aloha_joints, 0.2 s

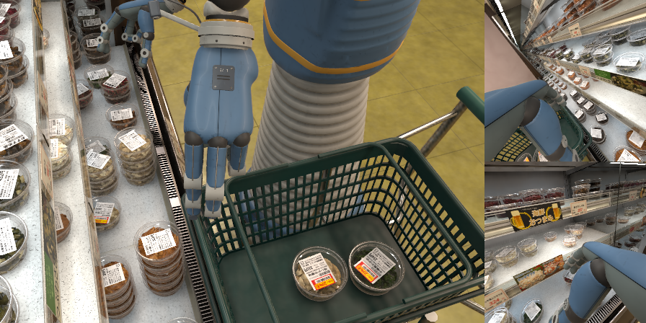R joints 84 41 39 122 -6 79 5, 602 -237 285, 51 43 -74, 68 -73 5, 129, tips 27 -3 198, 41 152 200, 11 152 200, -18 64 106. L joints 153 27 -4 128 74 50 -31, 548 543 543, 11 1 -99, -30 -95 -5, 144, tips 27 10 198, 42 -160 200, 11 -159 200, -18 -65 107. Torso joints 468. Camera 662 1058 1161, -22 -62 -75, -94 34 0
[2.676, 0.464, -0.069, 2.240, 1.294, 0.865, -0.542, 0.94, 0.027, 0.010, 0.198, 0.042, -0.160, 0.200, 0.011, -0.159, 0.200, -0.018, -0.065, 0.107, 1.462, 0.717, 0.682, 2.137, -0.101, 1.386, 0.096, 0.84, 0.027, -0.003, 0.198, 0.041, 0.152, 0.200, 0.011, 0.152, 0.200, -0.018, 0.064, 0.106, 0.468]

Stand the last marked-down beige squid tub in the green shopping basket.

[2.570, 0.431, 0.046, 2.247, 1.106, 0.909, -0.374, 0.94, 0.027, 0.010, 0.198, 0.041, -0.160, 0.200, 0.011, -0.160, 0.200, -0.018, -0.065, 0.107, 1.461, 0.718, 0.681, 2.137, -0.104, 1.385, 0.097, 0.84, 0.027, -0.003, 0.198, 0.041, 0.152, 0.200, 0.011, 0.153, 0.199, -0.019, 0.064, 0.106, 0.468]
